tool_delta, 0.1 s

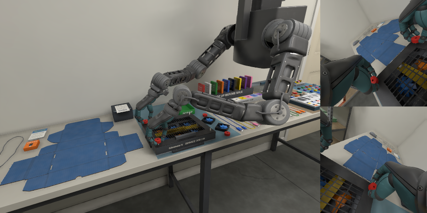R -104 423 834, 1 100 1, -96 1 -29, 20, tips 15 31 124, 21 65 125, 4 65 126, -12 60 122. L -36 421 648, 0 100 0, 99 0 12, 20, tips 15 -31 124, 21 -65 124, 3 -65 125, -13 -61 121. Base. Camera 1292, -2 38 92, 100 6 0

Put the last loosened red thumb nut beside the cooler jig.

R499500500500500500485t499511497i500494498m500495499r500500500 L500499500500500500485t500489497i500503499m500506498r500499500 B500500500
